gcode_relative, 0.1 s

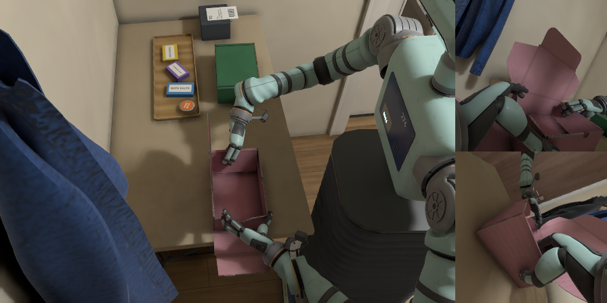R 460 -101 900, 42 29 -86, 5 94 34, 22, tips 11 22 103, 18 56 104, 3 57 104. L 408 88 925, 10 -97 -23, -98 -6 -19, 81, tips 15 20 98, 18 -99 99, 1 -98 100. Base. Camera 457 596 1881, 0 -59 -80, -100 1 -1

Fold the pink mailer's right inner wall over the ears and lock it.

T1 G91 G1 X0.1 Y-0.7 Z-2.5 A2.6 B-1.9 C-0.9 S1.5
T1 M100 (thumb) 0.5 2.5 -0.9
T1 M100 (middle) 0.0 -2.0 -0.5
